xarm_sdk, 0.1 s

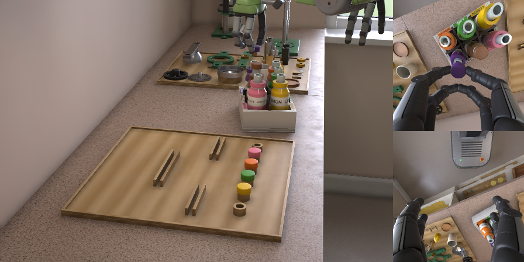R 356 -157 219, 0 0 -100, 0 100 0, 126, tips 18 -74 147, 18 74 147, -18 74 147, -18 -74 147. L 614 6 181, 0 0 -100, -7 100 0, 20, tips 18 18 145, 18 -19 145, -18 -5 140, -18 4 140. Base. Camera -124 1316 591, 52 -75 -40, -82 -57 0
right.set_servo_cartesian([356.0, -157.0, 219.2, 180.0, -0.1, 180.0])
right.set_gripper_position(850)
right.move_thumb(18.4, -73.8, 146.7)
right.move_index(18.4, 73.6, 146.7)
right.move_middle(-18.4, 73.6, 146.7)
right.move_ring(-18.4, -73.6, 146.7)
left.set_servo_cartesian([614.1, 5.6, 181.5, 180.0, 0.1, -175.8])
left.set_gripper_position(137)
left.move_thumb(18.3, 17.6, 144.6)
left.move_index(18.4, -18.7, 145.5)
left.move_middle(-18.4, -4.5, 140.2)
left.move_ring(-18.4, 4.1, 139.6)
base.move(0.0, 0.0, 0.0)

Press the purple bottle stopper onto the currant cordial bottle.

right.set_servo_cartesian([356.3, -157.1, 219.1, 180.0, -0.1, 180.0])
left.set_servo_cartesian([614.0, 5.1, 176.6, 180.0, 0.1, -175.8])
left.set_gripper_position(39)
left.move_thumb(18.3, -24.4, 115.6)
left.move_index(19.4, 38.3, 93.5)
left.move_middle(-18.4, 36.8, 102.0)
left.move_ring(-18.4, -36.5, 102.9)
base.move(0.0, 0.1, 0.0)
